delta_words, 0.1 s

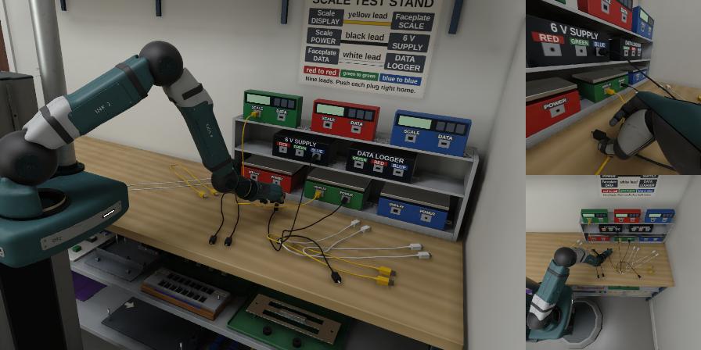R 60 540 1126, 16 73 67, 99 -13 -9, 18, tips 15 24 124, 15 70 125, 6 44 74. Base. Camera 584, 2 37 93, 100 -5 0

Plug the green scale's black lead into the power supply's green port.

R right 2 down 7 away 3 tipaway 10 cw 6 tipleft 4 close 1t500500500i500500500m500500500 B500500500
